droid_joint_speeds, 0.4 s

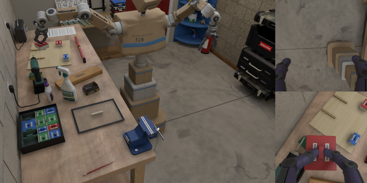R joints -20 140 -94 62 -3 66 -29, -25 -806 1180, -42 -20 -88, -44 90 0, 6, tips 0 -11 145, 0 11 146. L joints 142 20 -145 67 -83 54 -153, 441 356 1147, 0 0 -100, 0 -100 0, 126, tips 0 75 146, 0 -74 147. Torso joints 501. Base. Camera 1656 -770 1965, -71 32 -63, 39 92 2

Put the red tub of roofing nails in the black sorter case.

[-0.01, 0.01, 0.01, -0.13, 0.06, 0.08, -0.08, 1.00, 0.000, 0.000, 0.000, 0.000, 0.000, 0.000, 0.00, 0.00, 0.00, 0.00, 0.00, 0.00, 0.00, 0.00, 0.000, 0.000, 0.000, 0.000, 0.000, 0.000, 0.000, 0.000, 0.000, 0.000]
